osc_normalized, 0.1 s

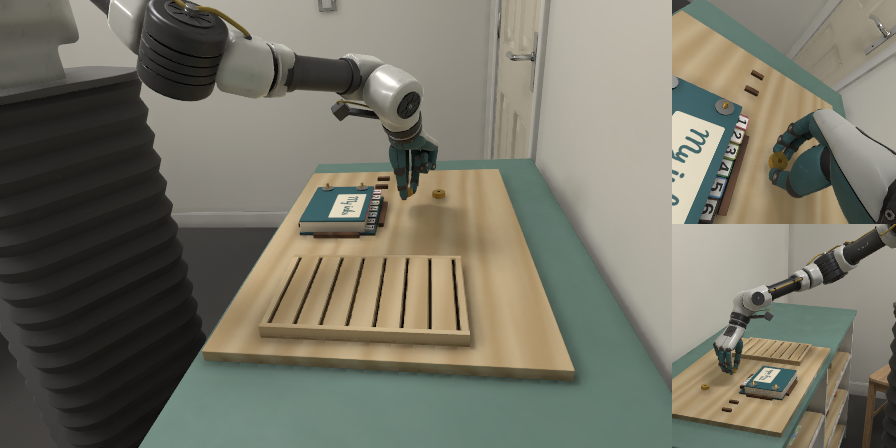R 385 -548 66, 0 -1 -100, 96 29 0, 17, tips 15 28 125, 24 60 126, 6 59 125, -10 41 57, -22 42 51. Base. Camera -333 -1018 404, 67 61 -43, 64 -76 -9

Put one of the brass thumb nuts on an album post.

[-0.009, 0.038, 0.035, -0.001, -0.001, 0.106, 0.97, 0.000, 0.000, 0.000, 0.000, 0.000, 0.000, 0.000, 0.000, 0.000, 0.000, 0.000, 0.000, 0.000, 0.000, 0.000, 0.000, 0.000, 0.000]
